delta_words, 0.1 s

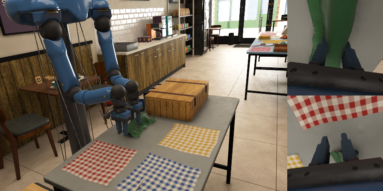R -152 570 1021, 0 100 0, -87 0 50, 29. L -94 605 1201, 1 100 0, -87 1 49, 34. Base. Camera 1451, -3 34 94, 100 7 0

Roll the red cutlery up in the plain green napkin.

R right 0 L left 13 up 9 away 8 close 8 B500500500
